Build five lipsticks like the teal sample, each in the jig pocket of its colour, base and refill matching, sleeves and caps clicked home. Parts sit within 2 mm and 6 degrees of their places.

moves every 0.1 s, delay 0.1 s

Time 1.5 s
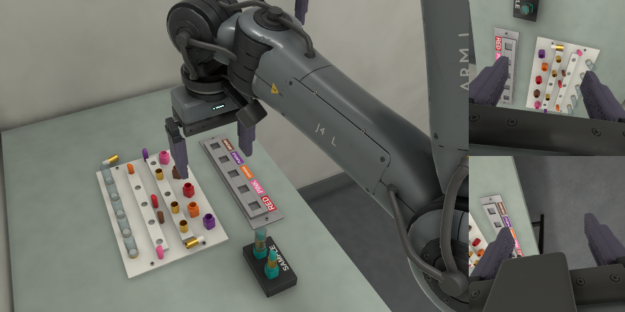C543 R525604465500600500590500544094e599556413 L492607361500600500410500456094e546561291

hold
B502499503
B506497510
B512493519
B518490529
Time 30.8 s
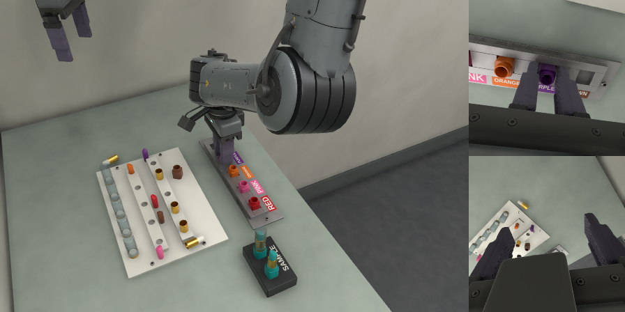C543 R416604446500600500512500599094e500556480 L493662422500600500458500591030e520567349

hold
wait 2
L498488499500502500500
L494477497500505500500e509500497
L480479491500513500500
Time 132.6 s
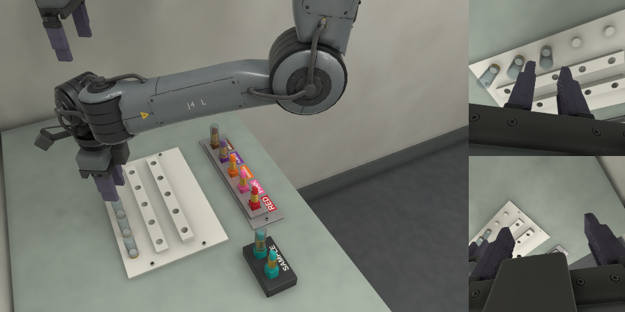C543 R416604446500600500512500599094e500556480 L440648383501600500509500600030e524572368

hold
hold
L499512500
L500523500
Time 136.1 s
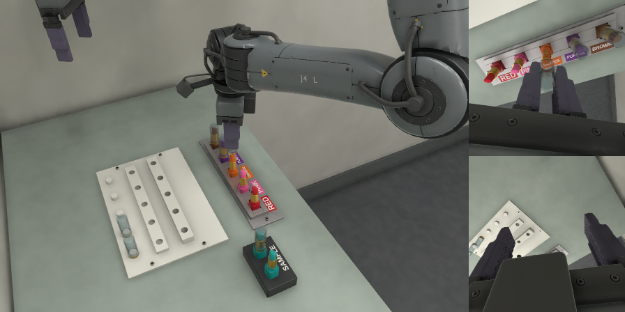C543 R416604446500600500512500599094e500556480 L498640410500600500509500600019e556563345

L500511499
L500514499
L500515500
L500514500
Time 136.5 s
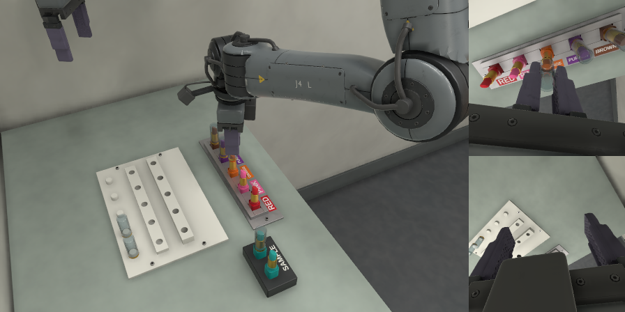C543 R416604446500600500512500599094e500556480 L498645410500600500509500600019e552563343

L500514500
L500515500
L499514500
L500512500
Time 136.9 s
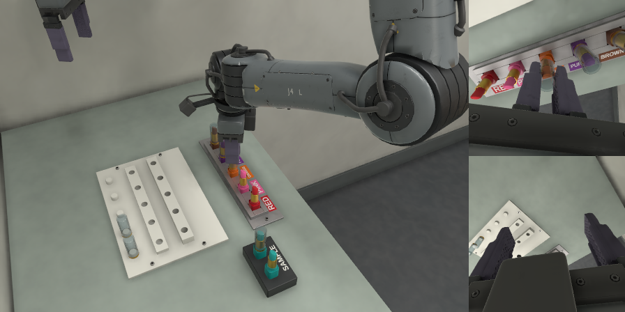C543 R416604446500600500512500599094e500556480 L498652410500600500509500600019e548564343

L500510500e498501502
L500511500
L500512499
hold
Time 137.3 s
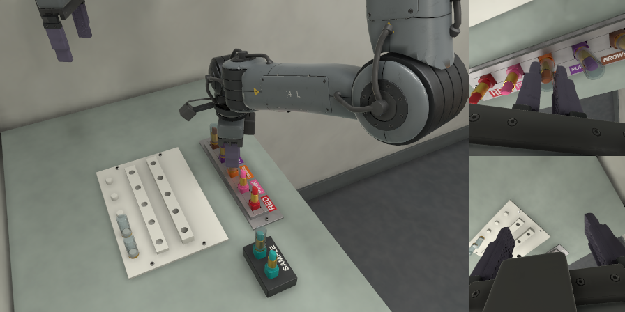C543 R416604446500600500512500599094e500556480 L498654410500600500509500600019e548564343

hold
L500506499500500500511
L500502499
L500500499
hold
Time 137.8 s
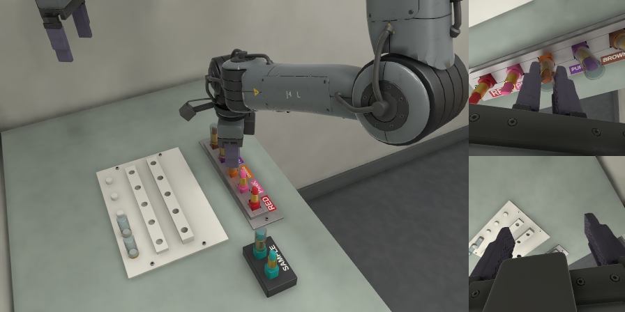C543 R416604446500600500512500599094e500556480 L498654410500600500509500600019e548564343

hold
hold
hold
hold
L500487500
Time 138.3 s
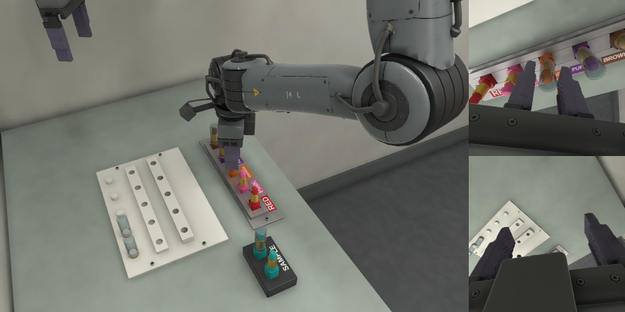C543 R416604446500600500512500599094e500556480 L498654410500600500509500600030e548564343

L499473500
L493460496
L483454489
L469468477
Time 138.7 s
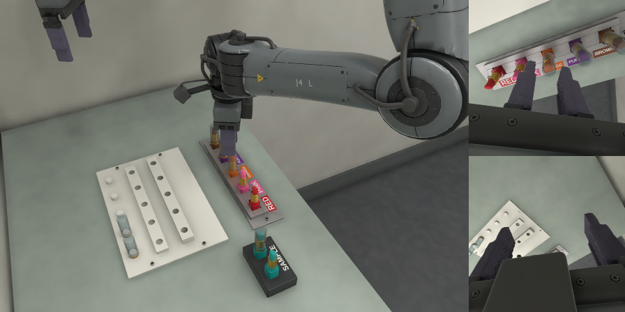C543 R416604446500600500512500599094e500556480 L496640408499600501509499600030e554564345

L457487466
L449497461
L447502460
L447510460
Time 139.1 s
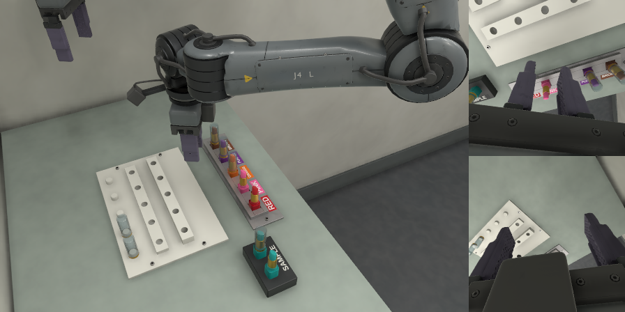C543 R416604446500600500512500599094e500556480 L477634394500600501509499600030e561567368

L447518460e454510502
L448524462
L453526465
L464521473
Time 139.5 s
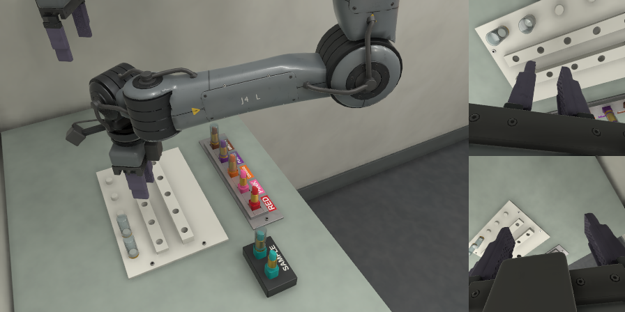C543 R416604446500600500512500599094e500556480 L454643377500600501509499600030e541572372

L477514482
L490507493
hold
L500500500
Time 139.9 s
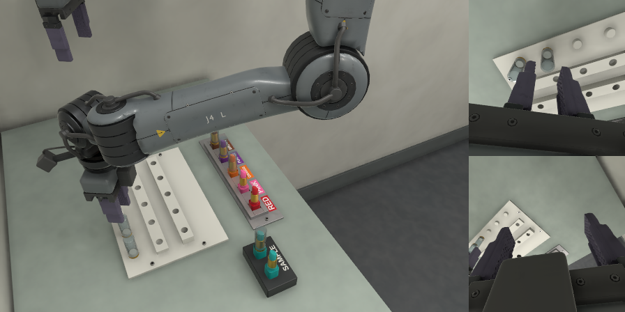C543 R416604446500600500512500599094e500556480 L445648371500600500509500600030e529572366

hold
L500502500
L500512501
L500522501
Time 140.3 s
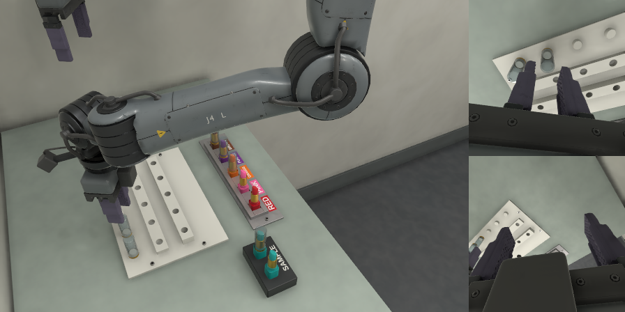C543 R416604446500600500512500599094e500556480 L445649371500600500509500600030e530572365

L500523500
L500519499500500500470e495499496
L500512500e497500500
L500506501
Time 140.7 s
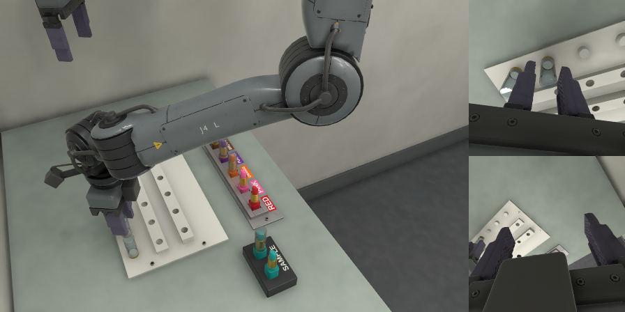C543 R416604446500600500512500599094e500556480 L445658371500600500509500600030e527571361

hold
hold
hold
hold
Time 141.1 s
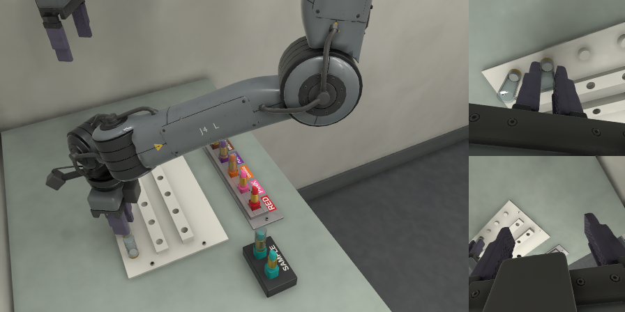C543 R416604446500600500512500599094e500556480 L445659371500600500509500600019e526571361

hold
L502488501
L505473504
L517460509
L530455515
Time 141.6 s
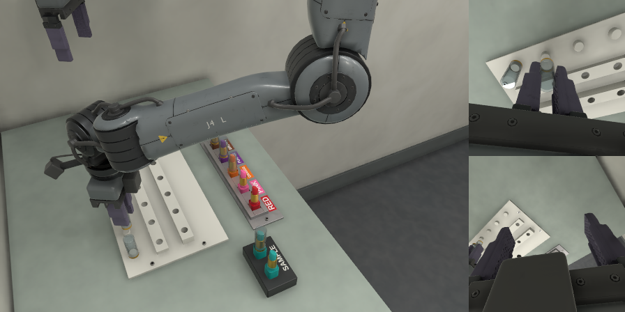C543 R416604446500600500512500599094e500556480 L447651372499600500509500600019e529571363

L543468519
L551485523
L554495524
L554500525
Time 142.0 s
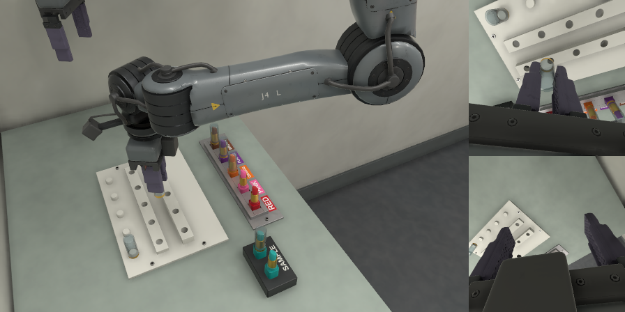C543 R416604446500600500512500599094e500556480 L467639381499600500509500600019e548571372

L552501525
L551501525e534480461
L550501525
L548501523
